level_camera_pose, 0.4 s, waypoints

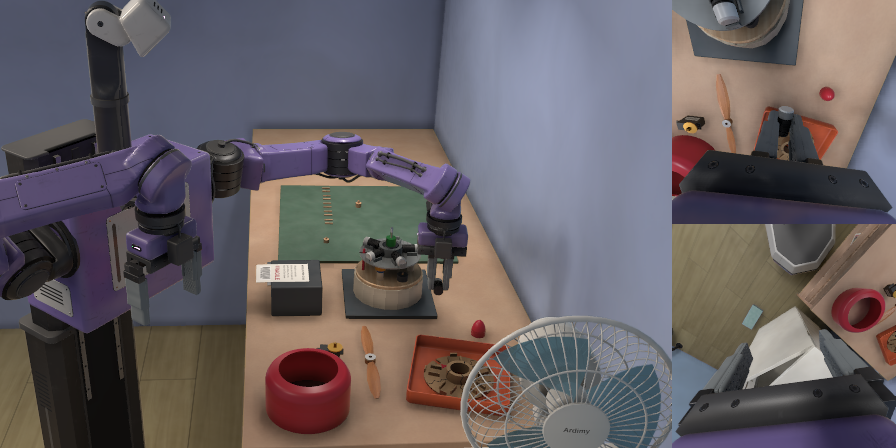R -230 665 1044, 0 100 0, 57 0 82, 94. L 233 866 1450, 1 100 -1, 100 -1 -6, 19. Base. Camera 1803, 1 45 89, 100 -3 0
R442666511500600500557500582094 L558717613501600499600499494019 B500500500

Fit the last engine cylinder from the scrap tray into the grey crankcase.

L546696648500600500598500482015
